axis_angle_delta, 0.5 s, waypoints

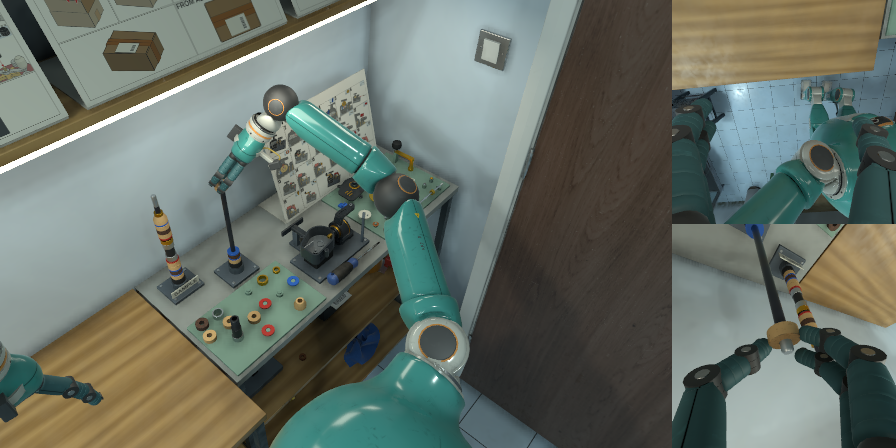R 680 -161 306, 32 53 -78, -68 70 20, 23, tips 0 -20 146, 12 21 147, -12 18 146. L 292 328 396, 0 0 -100, 0 -100 0, 126, tips 0 75 145, 12 -74 147, -12 -74 147. Base. Camera -176 228 1058, 55 -46 -70, -64 -77 1

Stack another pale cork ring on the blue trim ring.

right position: 0.0 0.0 -14.2; rotation: 1.00 0.04 0.05 0.1; gripper: 0.7; thumb: 0.0 0.4 -0.1; index: 0.0 -0.6 -0.2; middle: 0.0 0.0 0.0
left position: 0.0 0.0 0.0
base: 0.0 0.0 0.0
